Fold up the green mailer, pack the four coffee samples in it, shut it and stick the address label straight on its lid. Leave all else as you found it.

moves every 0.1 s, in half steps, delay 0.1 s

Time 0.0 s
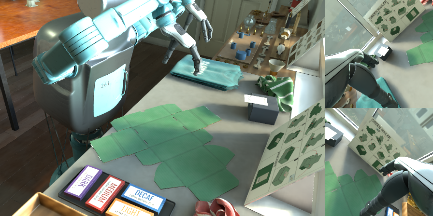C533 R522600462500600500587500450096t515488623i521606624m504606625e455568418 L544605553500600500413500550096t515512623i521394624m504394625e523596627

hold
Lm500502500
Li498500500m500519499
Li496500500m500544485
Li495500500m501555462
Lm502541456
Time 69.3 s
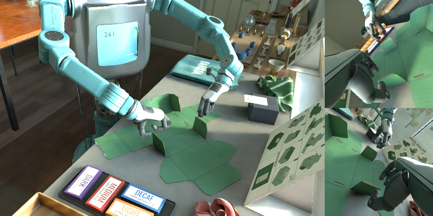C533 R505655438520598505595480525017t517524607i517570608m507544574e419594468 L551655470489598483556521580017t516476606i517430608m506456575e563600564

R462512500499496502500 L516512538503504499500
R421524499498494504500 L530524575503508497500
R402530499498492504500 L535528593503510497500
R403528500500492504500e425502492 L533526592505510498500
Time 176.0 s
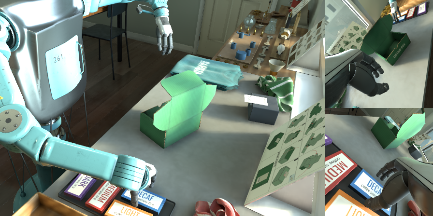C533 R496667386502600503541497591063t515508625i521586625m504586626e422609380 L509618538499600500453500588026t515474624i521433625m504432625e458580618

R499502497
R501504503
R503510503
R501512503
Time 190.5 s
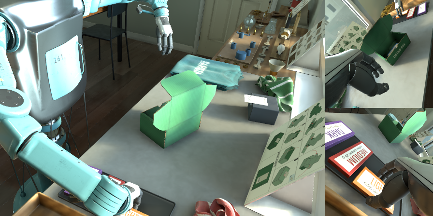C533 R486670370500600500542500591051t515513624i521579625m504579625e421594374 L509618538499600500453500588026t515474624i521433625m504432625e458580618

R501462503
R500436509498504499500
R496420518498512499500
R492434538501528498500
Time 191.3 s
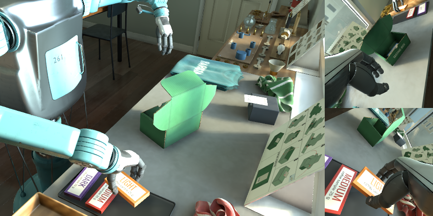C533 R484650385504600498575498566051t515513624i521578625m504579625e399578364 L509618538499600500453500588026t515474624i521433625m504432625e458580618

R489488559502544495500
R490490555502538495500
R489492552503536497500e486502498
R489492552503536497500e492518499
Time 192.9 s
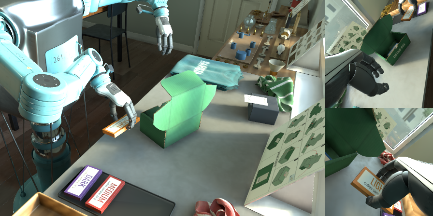C533 R478643442512599489573483434051t515513624i521578625m504579625e444588393 L509618538499600500453499588026t515474624i521433625m504432625e458580618

R547502581498518499500e566466607
R563506575497508497500e544494592
R575506567495502496500e534502586
R582506566495498496500e526504582
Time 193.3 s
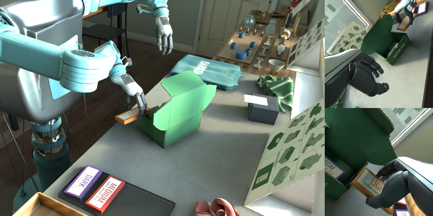C533 R488644456513598485566480428051t515513624i521578625m504579625e454584410 L509618538499600500453500588026t515474624i521433625m504432625e458580618

R585504565497498497500e517522578
R584504562e509540572
R583508555e502550569
R578518540503498499500e499544561
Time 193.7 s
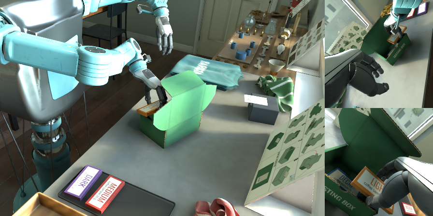C533 R506645470514598483566478428051t515513624i521578625m504579625e458588427 L509618539499600500453500588026t515474624i521433625m504432625e458580618

R572528526507498503500t501509500i499495500e496538548
R554544507513498510500e492540527
R536560492518498515500
R522572486519498515500
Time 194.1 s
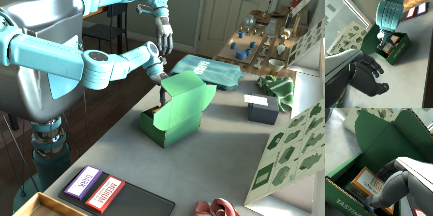C533 R519654475507599492567489427051t515513625i521579626m504579625e457599438 L509618538499600500453500588026t515474624i521433625m504432625e458580618

R512572488518500515500
R506556492510500507500
R502534496
R501516498
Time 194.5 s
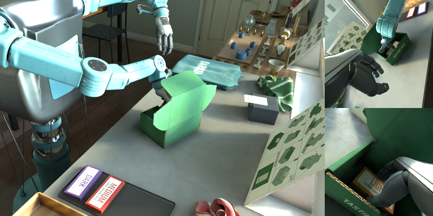C533 R521666474500600500568500426051t516513625i521579626m504579625e455604439 L509618538499600500453500588026t515474624i521433625m504432625e458580618

R501506498500500500500t500506500i500497500m500498500
Rt500502500i500499500m500499500
Rt500499500i500501500m500501500
Rt500499500i500501500m500501500
Rt500498500i500502500m500502500
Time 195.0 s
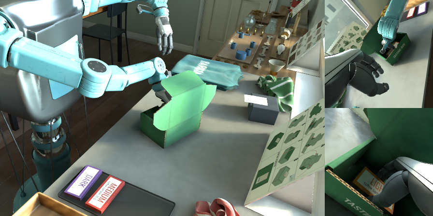C533 R521666474500600500568500426052t516512625i521579626m504579626e455605439 L509618539499600500453500588026t515474624i521433625m504432625e458580618

Rt500498500i500503500m500503500
Rt500494500i500506500m500506500
Rt500496500
hold
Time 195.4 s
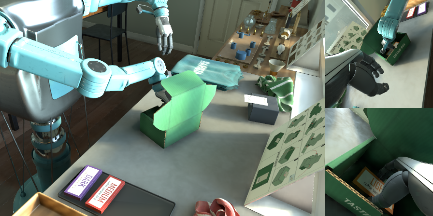C533 R521666474500600500568500426061t515508625i521584626m504584626e455605439 L509618538499600500453500588026t515474624i521433625m504432625e458580618

Rt500500499
hold
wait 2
R499492502498500499500
R497456503492500494500
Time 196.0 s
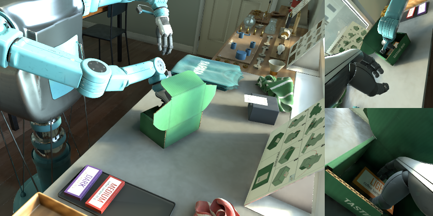C533 R521666474500600499568499426064t515507624i521586626m504586625e455604439 L509618538499600500453500588026t515474624i521433625m504432625e458580618

R493420506486500487500e513462491
R485414509483500484500e513460491
R472430509481500483500e509470495
R453450496484500486500
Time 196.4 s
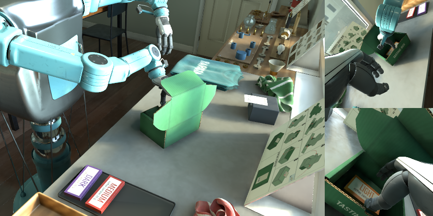C533 R518650475512599488567483427064t515507624i521586626m504586625e457597437 L509618538499600500453500588026t515474624i521433625m504432625e458580618

R436466477490500493500
R424482459495500498500
R421490446e494486427
R417496440501502503500e495460423
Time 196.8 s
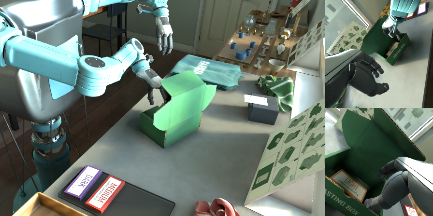C533 R505645469516597483566477429064t515507624i521586626m504586625e457597428 L509618538499600500453500588026t515474624i521433625m504432625e458580618

R417496436504502506500e493446424
R417496431506502507500e487442428
R420494430505498509500t500501501e480434427
R430496422504488511500e466434414
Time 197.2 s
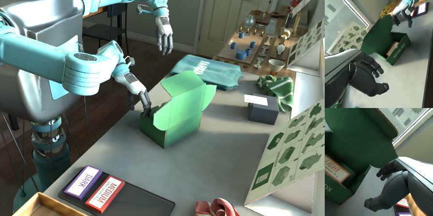C533 R485643453514598487567481429064t515507624i521586626m504586625e453584408 L509618538499600500453500588026t515474624i521433625m504432625e458580618

R445498413502476510500t500501500e446448396
R472496402502470510500e423456384
R502492395503468508500e402460383
R520490393503468508500e387468391
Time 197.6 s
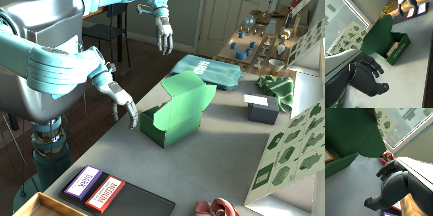C533 R479642433510599491581486444063t515508624i521586626m504586625e438573385 L509618538499600500453500588026t515474624i521433625m504432625e458580618

R527490393503468508500e384476412
R530490395503470508500e385484425
R534488397502468505500e397490446
R535488395502468505500e410492461
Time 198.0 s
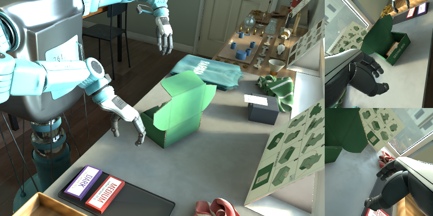C533 R485640411506600495593492464063t515508624i521586626m504586625e414569369 L509618538499600500453500588026t515474624i521433625m504432625e458580618

R535490395504468506500e428494474
R536490398504468506500
R536490398502466505500
R536488398502466505500
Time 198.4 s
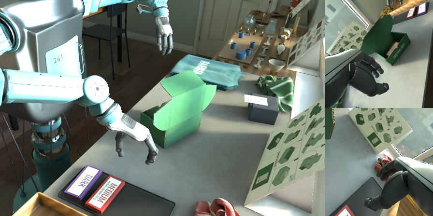C533 R491638392502600498599497484063t515508624i521586626m504586625e404568365 L509618538499600500453500588026t515474624i521433625m504432625e458580618

R533490403500470504500
R523492440499482502500
R509496480500492500500
R501500498
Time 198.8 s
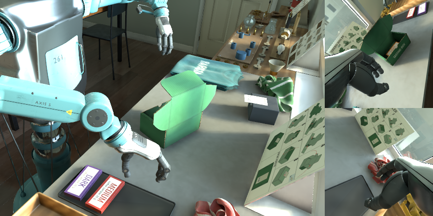C533 R497636376500600500600500501063t515508624i521586626m504586625e404568365 L509618538499600500453500588026t515474624i521433625m504432625e458580618

hold
hold
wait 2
R499500502
R499500502
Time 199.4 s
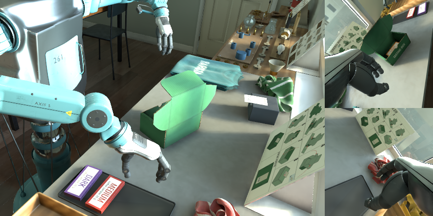C533 R497636376500600500600500502063t515508624i521586626m504586625e404568365 L509618538499600500453500588026t515474624i521433625m504432625e458580618

hold
hold
B500503498
B499511491
B498521482
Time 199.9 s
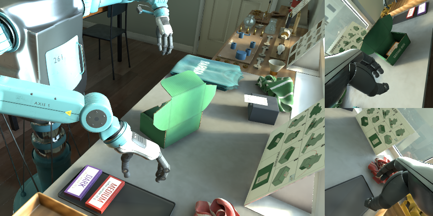C533 R496637376500600500600500501063t515508624i521586626m504586625e403568366 L509618538499600500454500589026t515474624i521433625m504432625e458580618

B498532473
B498542465
B497551458
B497557453
